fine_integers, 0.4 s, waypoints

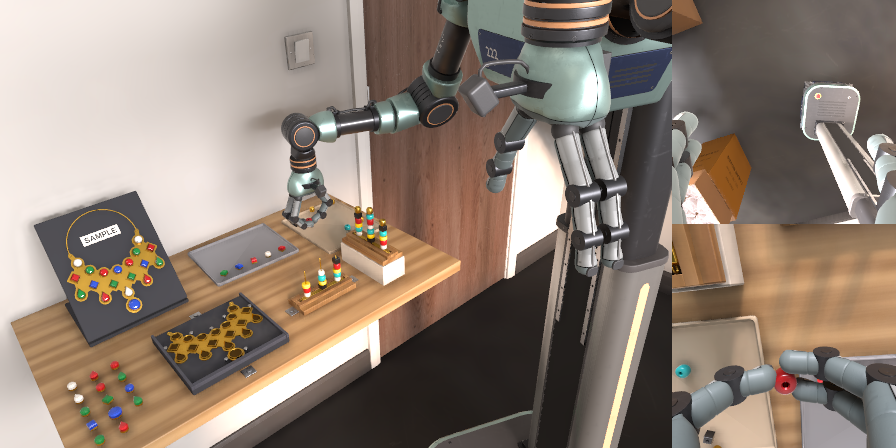R 398 -387 89, 0 0 -100, 95 31 0, 5, tips 0 -14 129, 12 5 130, -12 12 131. L 349 384 496, 0 0 -100, 0 -100 0, 126, tips 0 75 145, 12 -74 147, -12 -74 147. Base. Camera 630 745 739, -22 -84 -49, -95 29 -8
39826,-38707,8944,18506,25380,-32,530,0,-1370,12915,1152,526,12978,-1152,1213,13071,34893,38359,49569,-31409,0,33,12610,0,7514,14545,1152,-7407,14654,-1152,-7407,14654,0,0,0

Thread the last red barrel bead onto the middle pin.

41477,-28835,11085,25010,19006,-86,211,0,-1272,12827,1151,515,12984,-1152,850,12894,34920,38407,49545,-31416,1,17,12610,0,7514,14545,1151,-7407,14654,-1152,-7407,14654,7,-3,-3
